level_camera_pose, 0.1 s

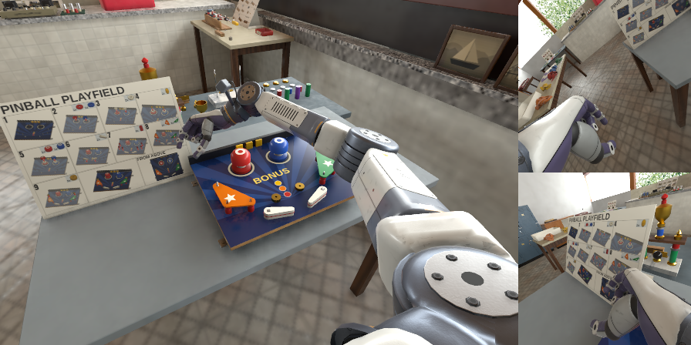R -194 402 576, -47 66 -59, -78 0 62, 35, tips 15 12 124, 15 81 125, 6 43 74, -10 40 66, -21 39 59. L -551 328 -111, 0 100 0, 55 0 -83, 18, tips 15 -24 124, 15 -70 125, 6 -44 74, -10 -40 66, -21 -39 59. Base. Head -39 40. Camera 1336, 0 65 76, 100 0 0
R451601394453566441422500562035t500500500i500500500m500500500r500500500l500500500 L362582222500600500555500417018t500500500i500500500m500500500r500500500l500500500 B500500500 E500500

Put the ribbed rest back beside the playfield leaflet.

Ri500501501m500500501 Li499500500l501500499 E499500
